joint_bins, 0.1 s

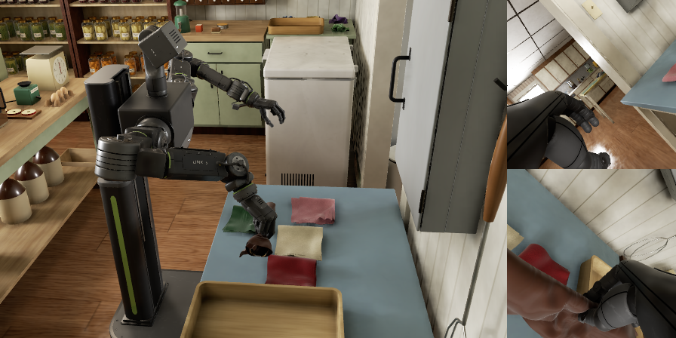R joints -4 110 -5 129 59 -64 72, 427 -409 907, -7 -16 -98, 93 -37 0, 0, tips 12 31 105, 21 39 105, 5 41 105, -8 36 47, -18 35 43. L joints 67 112 -83 141 29 -14 59, 406 319 927, 47 -16 -87, -82 28 -50, 34, tips 12 -16 104, 20 -62 106, 5 -63 105, -8 -34 55, -18 -33 50. Torso joints 617. Base. Camera 547 -1457 1675, -12 87 -47, 99 12 -3

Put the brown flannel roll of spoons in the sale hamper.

129 128 127 128 128 128 128 0 128 128 128 128 128 128 128 128 128 128 128 128 128 128 128 128 128 128 129 128 128 128 109 128 128 128 128 128 128 128 128 128 128 128 128 128 128 128 128 127 124 129
